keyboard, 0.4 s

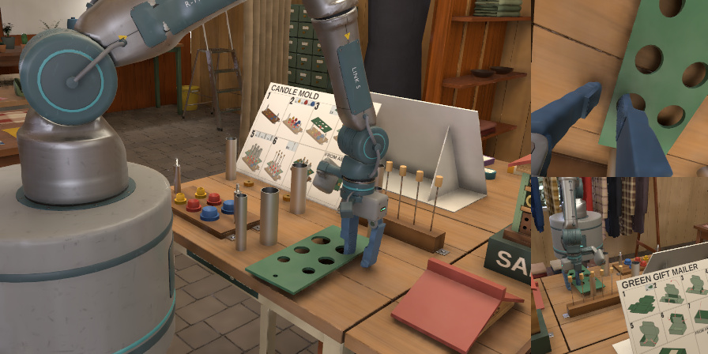R 194 508 962, 0 100 0, -73 0 68, 30. Base. Camera 522, 1 33 94, 100 -3 0

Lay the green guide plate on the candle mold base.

> x30
